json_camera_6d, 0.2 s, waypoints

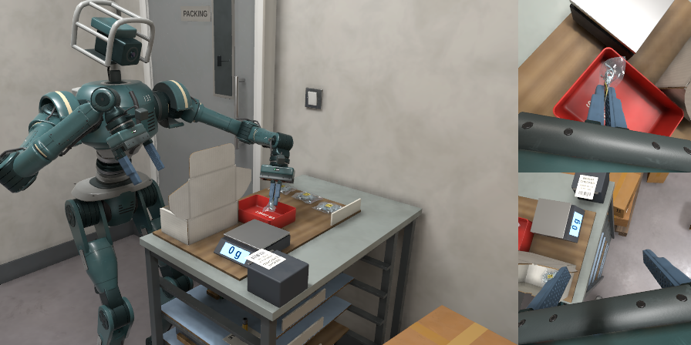R -285 -1 1136, 47 87 15, -27 30 -91, 110. L 48 99 1487, -15 98 -16, -97 -11 23, 4. Base. Camera 664, 2 -95 -32
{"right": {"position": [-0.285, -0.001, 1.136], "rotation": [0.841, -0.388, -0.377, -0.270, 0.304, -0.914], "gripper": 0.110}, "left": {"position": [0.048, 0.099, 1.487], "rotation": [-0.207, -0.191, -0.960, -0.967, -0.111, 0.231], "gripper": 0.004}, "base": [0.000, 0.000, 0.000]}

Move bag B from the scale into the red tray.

{"right": {"position": [-0.285, -0.001, 1.136], "rotation": [0.841, -0.388, -0.377, -0.270, 0.303, -0.914], "gripper": 0.110}, "left": {"position": [0.048, 0.127, 1.504], "rotation": [-0.210, -0.182, -0.961, -0.972, -0.064, 0.225], "gripper": 0.000}, "base": [0.000, 0.000, 0.000]}
